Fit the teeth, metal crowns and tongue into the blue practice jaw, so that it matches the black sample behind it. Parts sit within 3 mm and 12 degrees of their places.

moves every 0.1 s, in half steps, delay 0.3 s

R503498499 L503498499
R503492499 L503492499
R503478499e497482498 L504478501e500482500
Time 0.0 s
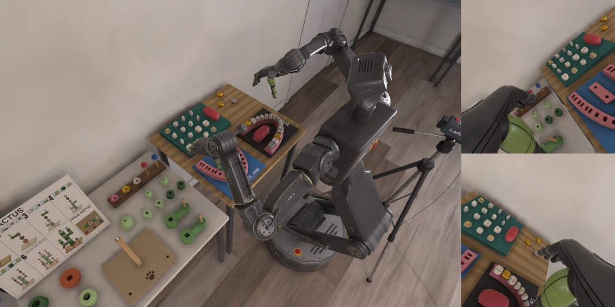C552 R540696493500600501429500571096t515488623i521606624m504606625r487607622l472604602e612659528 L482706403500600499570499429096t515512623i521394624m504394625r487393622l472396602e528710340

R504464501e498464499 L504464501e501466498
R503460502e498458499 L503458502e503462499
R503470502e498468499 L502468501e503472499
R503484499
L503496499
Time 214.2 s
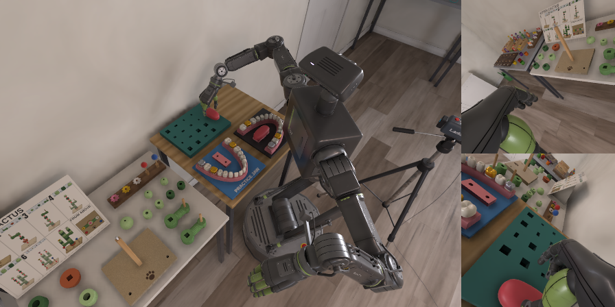C552 R475758525500600499434499425043t515507624i515586625m506544574r490540566l479539559e558687563 L532698299501600500598499518096t515512623i521394624m504394625r487393622l472396602e610701301

hold
hold
R500498500
hold
R498498499
hold
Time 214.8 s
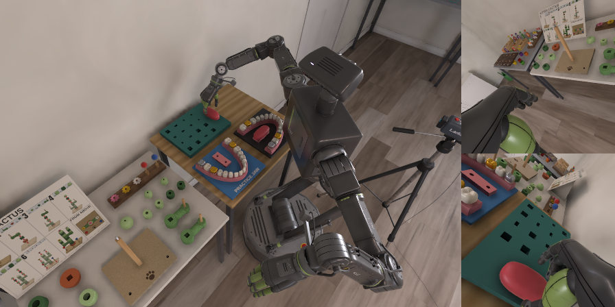C552 R475760529500600499434499425043t515507624i515586625m506544574r490540566l479539559e558687563 L532698299501600500598499518096t515512623i521394624m504394625r487393622l472396602e610701301

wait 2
R501514498501498498500t500503500i500497500
R501530498t501508500i501493500m500500498r500500498l500500499
R501534498500498500500t500503500i500498500m501500500r499500500l500500501
R498528499t500499500i500502500m500500501r500500501
R500516500m500500501r500500501l500500501
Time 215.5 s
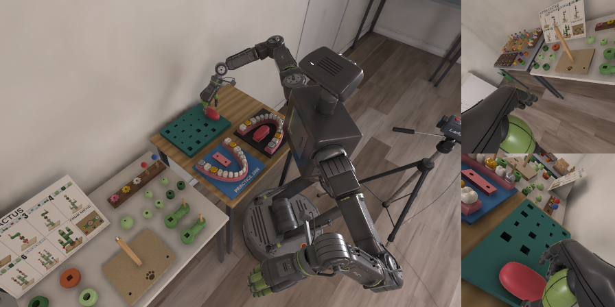C552 R475761528500600500434500425042t515508624i515586625m506544574r490540566l479539559e557688563 L532698299501600500598499518096t515512623i521394624m504394625r487393622l472396602e610701301

Ri500502500
hold
hold
Rt500505500i500495500
hold
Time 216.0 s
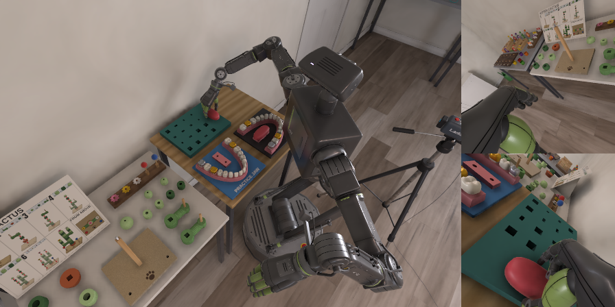C552 R475768528500600500435500424040t515509624i515585625m506544574r490540566l479539560e555689562 L532698299501600500598499518096t515512623i521394624m504394625r487393622l472396602e610701301

Rt500505500
Rt500504500i500495500
Rt500503500i500495500
Rt500503500i500495500
R500500500i500497500
Rt501508499i501493499m500500498r500500498l500500498
Rt501513498i501488498m500500497r500500497l501500497
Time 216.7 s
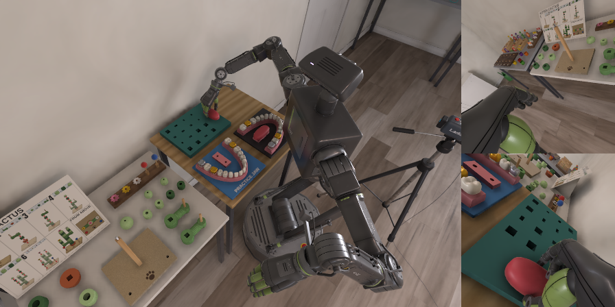C552 R475768528500600500435500424031t515515624i515578626m506544574r490540566l479539560e555689562 L532698299501600500598499518096t515512623i521394624m504394625r487393622l472396602e610701301

Rm500500497r500500497
Rt500514498i501486498m500500497r500500497l501501497
Rm500500497r500500497
Rm500500497r500500497l500500498
Rm500500497r500500497l500500498
hold
R500488500t501514498m500500497r500501497l500501498
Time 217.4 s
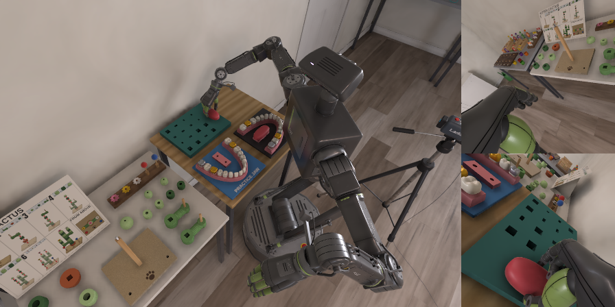C552 R475768528500600500435500424030t515516624i515577625m506544570r490540562l479540556e555689562 L532698299501600500598499518096t515512623i521394624m504394625r487393622l472396602e610701301

R500468500
R502446489m500500497l500501498
R506432470m500501498r500501498
R510440446
R517462422
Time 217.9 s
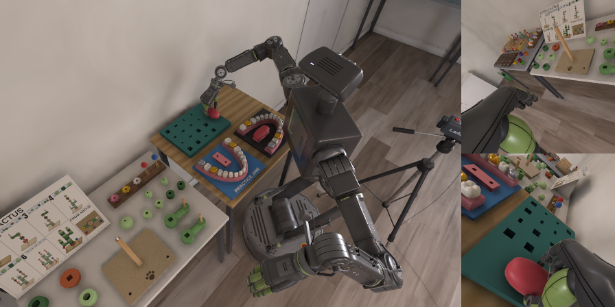C552 R475763528500600500435500424030t515516624i515577625m506544565r490541558l478541553e556688563 L532698299501600500598499518096t515512623i521394624m504394625r487393622l472396602e610701301

R521484405m500501499r499502499l500501499
R522494397
R522498397
R524498398
R523498399
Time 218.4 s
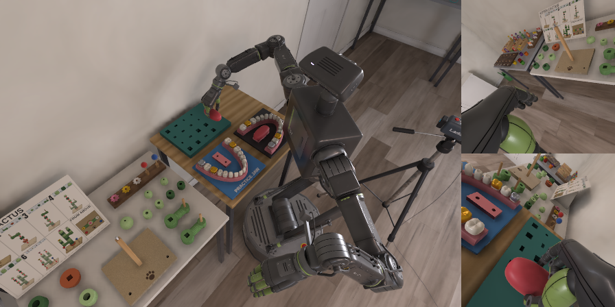C552 R479753507500600500435500424030t515516624i515577625m506545563r490543556l478542551e556687563 L532698298501600500598499518096t515512623i521394624m504394625r487393622l472396602e610701301

R523498399e444512483 Le498500499
R523500399498502499500e434510476
R523498399
R523500399
R522502404
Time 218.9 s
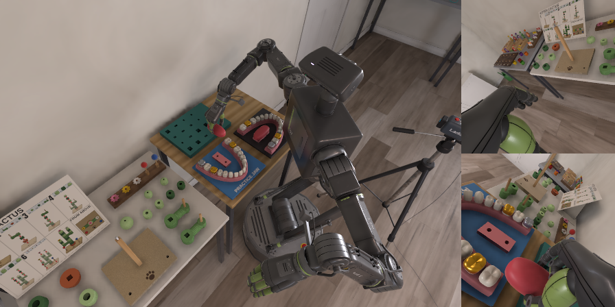C552 R485753482500600500435500424031t515516624i515577625m506546563r490543556l478542551e546690560 L532698298501600500598499518096t515512623i521394624m504394625r487393622l472396602e610701301

R521512413
R517530429
R511542452
R505544482
R503534499
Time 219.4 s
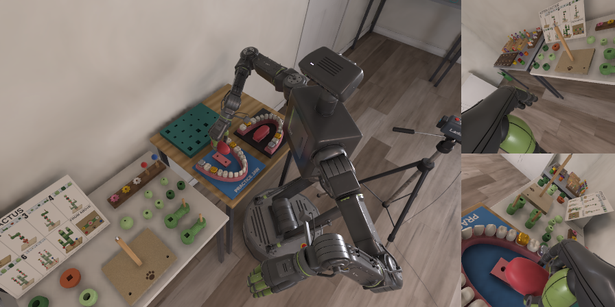C552 R490755456500600500435500424031t515516624i515577625m506546563r490543556l478542551e526695550 L532698298501600500598499518096t515512623i521394624m504394625r487393622l472396602e610701301

hold
hold
hold
hold
R502500501500502500500
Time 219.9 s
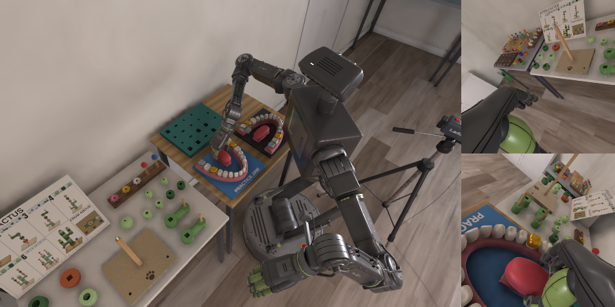C552 R491764452500600500434500425031t515516624i515577625m506546563r490543556l478542551e521701544 L532698298501600500598499518096t515512623i521394624m504394625r487393622l472396602e610701301

R502506501
R502510501500502500500
R501510503
R501510503
R501510503
R501508503e497496498
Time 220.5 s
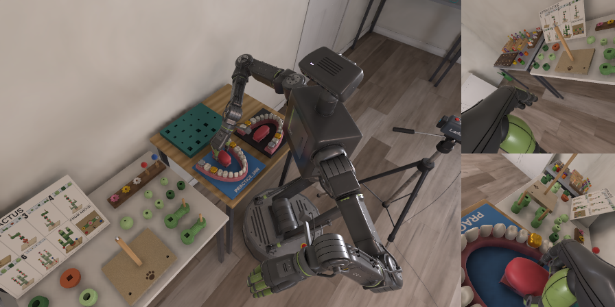C552 R491765451500600500433500425031t515516624i515577625m506546563r490543556l478542551e520702544 L532698298501600500598499518096t515512623i521394624m504394625r487393622l472396602e610701301

R501508503
R499506502
hold
hold
Rt501509499i501490499
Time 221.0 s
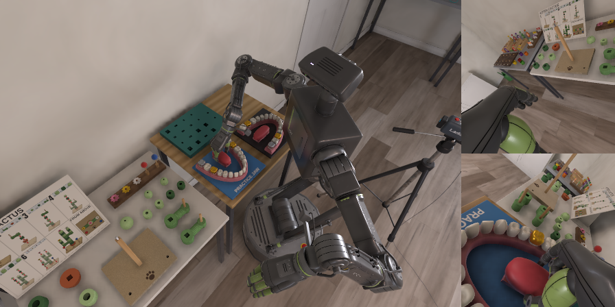C552 R491768452500600500433500425031t515516624i515577625m506546563r490543556l478542551e520703544 L532698298501600500598499518096t515512623i521394624m504394625r487393622l472396602e610701301

R502498501t500503500i500497500
Rt500499500i500501500
R501494503t500497500i500503500
R501480503t500495500i500506500m500500501
R501464503t500486500i500515500m500499505r500499502l500499501
R502444501t500489500i500511500m500499506r500498506l500499504
R502426501m500500506r500498505l500498504
R501420503m500500506r500498507l501498506
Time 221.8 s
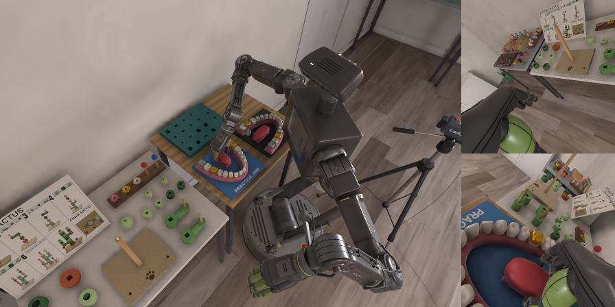C552 R491765452500600500433500425037t515512624i514582626m506545563r490543556l478542551e520701544 L532698298501600500598499518096t515512623i521394624m504394625r487393622l472396602e610701301

R501418503m500499505
R502418501m500499504r500500504l501499504
R502424501502500501500r500500502
R501440503
R501456503
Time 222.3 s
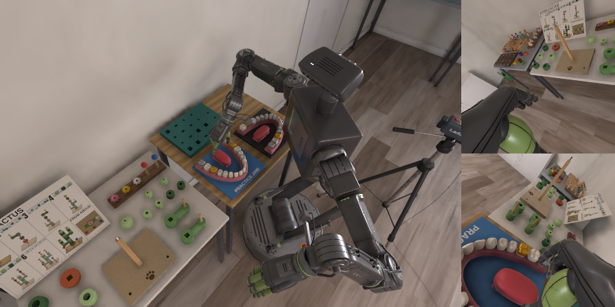C552 R491748452500600500433500426051t515502624i514591626m506544572r490540564l478539557e521694546 L532698298501600500598499518096t515512623i521394624m504394625r487393622l472396602e610701301

R501476503
hold
hold
R500498500
hold
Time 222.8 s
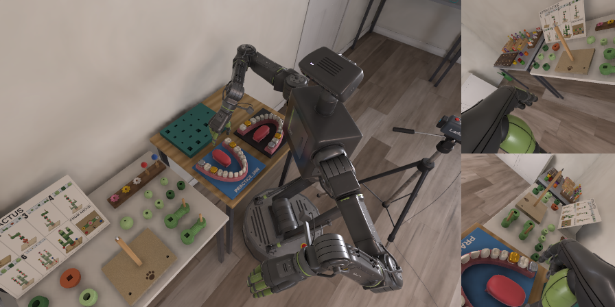C552 R491734452500600500433500426051t515502624i514591626m506544574r490540566l479539559e520689546 L532698298501600500598499518096t515512623i521394624m504394625r487393622l472396602e610701301

hold
hold
hold
hold
hold
hold
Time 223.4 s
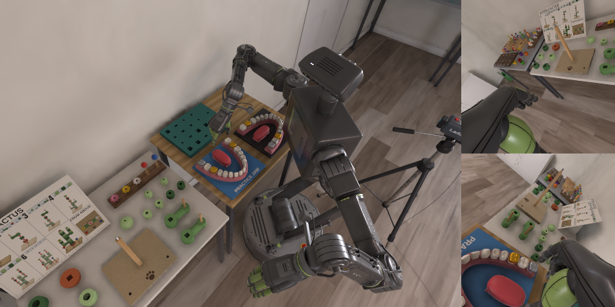C552 R491733451500600500433500426051t515502624i514591626m506544574r490540566l479539559e520689545 L532698298501600500598499518096t515512623i521394624m504394625r487393622l472396602e610701301

hold
hold
hold
hold
hold
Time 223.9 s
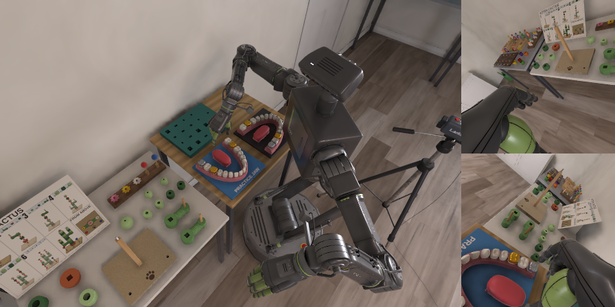C552 R491733451500600500433500426051t515502624i514591626m506544574r490540566l479539559e520689545 L532698298501600500598499518096t515512623i521394624m504394625r487393622l472396602e610701301

done
